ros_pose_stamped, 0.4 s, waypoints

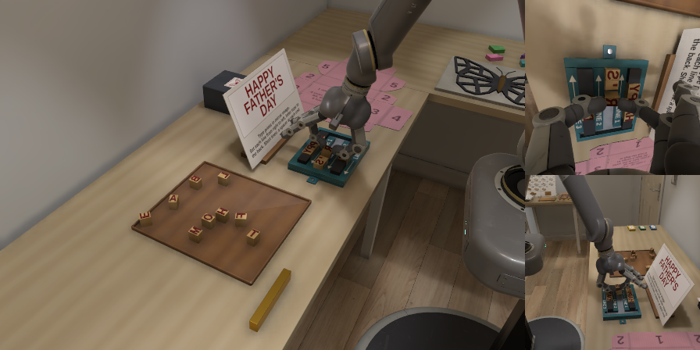R 469 -191 52, 25 -4 -97, 96 -14 25, 16, tips 0 -22 158, 30 107 171, 0 18 161, -30 110 169. Camera 294 713 697, 28 -73 -63, -93 -36 0
pose: {position: {x: 0.4690, y: -0.1911, z: 0.0524}, orientation: {x: 0.749, y: 0.650, z: 0.081, w: 0.096}}
gripper: {position: 0.0162}
thumb: {thumb_x: 0.0000, thumb_y: -0.0218, thumb_z: 0.1581}
index: {index_x: 0.0303, index_y: 0.1065, index_z: 0.1707}
middle: {middle_x: 0.0000, middle_y: 0.0177, middle_z: 0.1605}
ring: {ring_x: -0.0303, ring_y: 0.1101, ring_z: 0.1688}

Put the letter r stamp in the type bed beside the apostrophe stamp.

pose: {position: {x: 0.4679, y: -0.1907, z: 0.0460}, orientation: {x: 0.750, y: 0.650, z: 0.079, w: 0.094}}
gripper: {position: 0.0014}
thumb: {thumb_x: 0.0000, thumb_y: -0.0193, thumb_z: 0.1565}
index: {index_x: 0.0303, index_y: 0.1064, index_z: 0.1708}
middle: {middle_x: 0.0000, middle_y: 0.0143, middle_z: 0.1583}
ring: {ring_x: -0.0303, ring_y: 0.1144, ring_z: 0.1660}
